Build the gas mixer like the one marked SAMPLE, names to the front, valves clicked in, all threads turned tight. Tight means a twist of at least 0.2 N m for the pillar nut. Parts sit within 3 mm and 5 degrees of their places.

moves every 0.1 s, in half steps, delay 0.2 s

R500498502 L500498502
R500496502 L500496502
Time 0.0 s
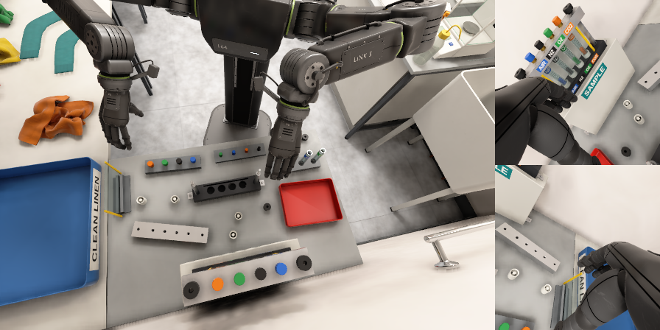C569 R436637320500600500483500401081t513490603i518589604m503590605r489590602l476588586e390594402 L524626301500600500517500599081t513510603i518411604m503410605r489410602l476412586e595583362

R500490502e502490498 L500490502e498492498
R500478502e502480498 L500478502e498480498
R500466502e502466498 L502466502e500466498
R503454504e500456498 L503454504e500456498
R503444504e502448498 L503444504e500448498
R503432504e502442498 L501432504e498444498
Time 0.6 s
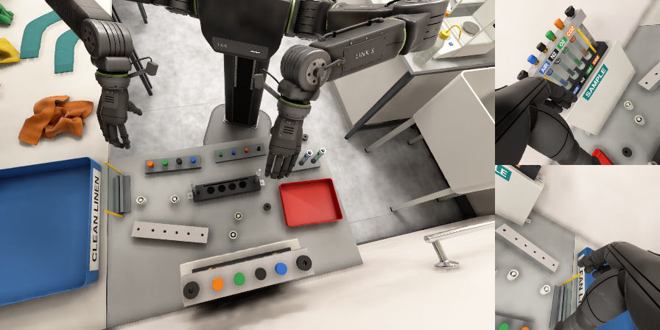C569 R436635320500600500483500401081t513490603i518589604m503590605r489590602l476588586e390592402 L524623301500600500517500599081t513510603i518411604m503410605r489410602l476412586e595581362

R500432502e502440498 L500432502e496442499
R500436502e502442498 L500436502e496442499
R500442502e502444498 L500442502e498444498
R500442502e502444498 L500442502e498444498
R500440502e502444498 L500442502e498444498
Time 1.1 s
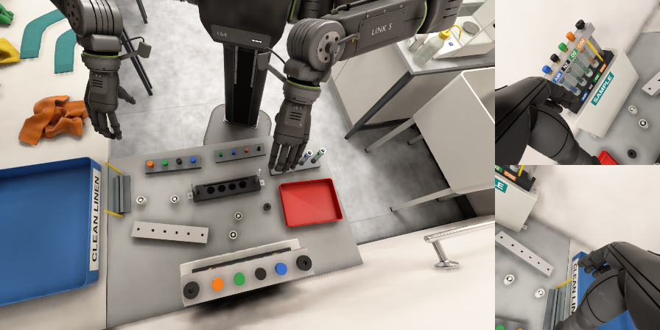C569 R436622320500600500483500401081t513490603i518589604m503590605r489590602l476588586e390581402 L524611301500600500517500599081t513510603i518411604m503410605r489410602l476412586e595570362

R500442502e502444498 L501444504e498446498
R502446502e502446498 L501446504e500448498
R502448502e501448496 L503448504e500448498
R502446502e501446496 L502446502e498446498
R500444502e500446498 L502446502e498446498
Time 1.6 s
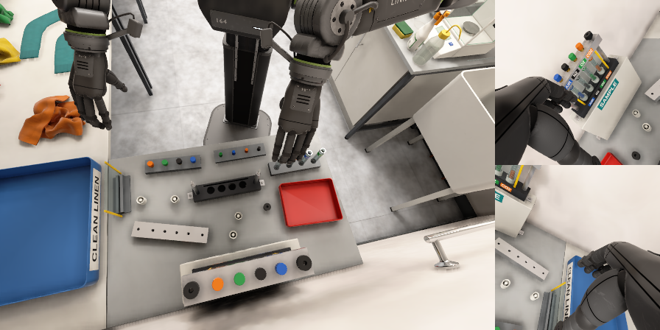C569 R436611320500600500483500401081t513490603i518589604m503590605r489590602l476588586e391569402 L524600301500600500517500599081t513510603i518411604m503410605r489410602l476412586e595558362

R501442504e500446498 L500442502e498446498
R501444504e500446498 L500444502e497446496
R501444504e502444498 L500444502e497446496
R500444502e502444498 L501444504e498446498
R500444502e502446498 L501444504e498446498
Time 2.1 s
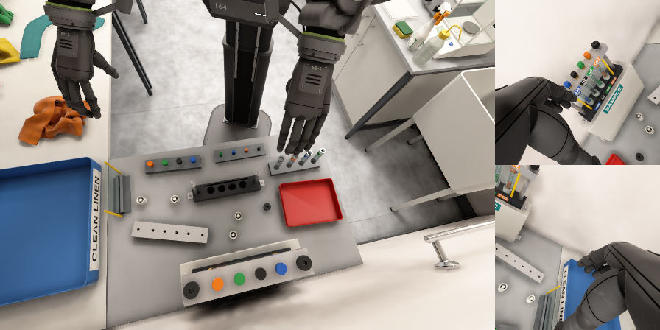C569 R436600320500600500483500401081t513490603i518589604m503590605r489590602l476588586e390559402 L524589301500600500517500599081t513510603i518411604m503410605r489410602l476412586e595547362

R502444502e501446496 L501444504e498446498
R502444502e501446496 L502444502e498446498
R501446504e502446498 L502446502e498448498
R501448504e502448498 L502448502e498450498
R501450504e500450498 L501450504e497450496
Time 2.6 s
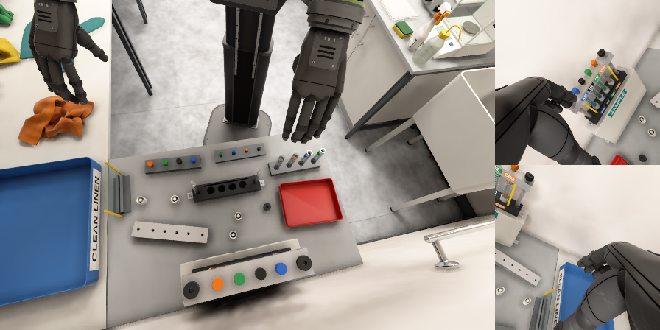C569 R436589320500600500483500401081t513490603i518589604m503590605r489590602l476588586e390547402 L524578301500600500517500599081t513510603i518411604m503410605r489410602l476412586e595536362

R500450502e501448496 L501450504e499448496
R500452502e499448496 L501454504e499448496
R500462502e499454496 L500462502e499456496
R502474502e501468496 L500472502e497470496
Le497484496
